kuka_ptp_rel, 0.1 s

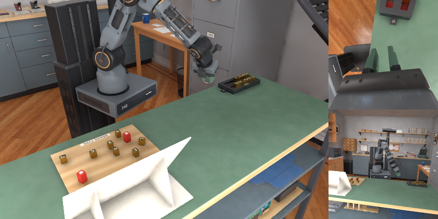R joints -15 22 109 40 51 75, 469 204 958, -3 50 -86, 100 6 0, 25. Torso joints 469. Base. Camera 975 -764 1442, -53 67 -51, 79 61 -2

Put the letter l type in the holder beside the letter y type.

PTP_REL {A1 3.79, A2 -0.87, A3 1.40, A4 -1.43, A5 2.57, A6 -5.06}
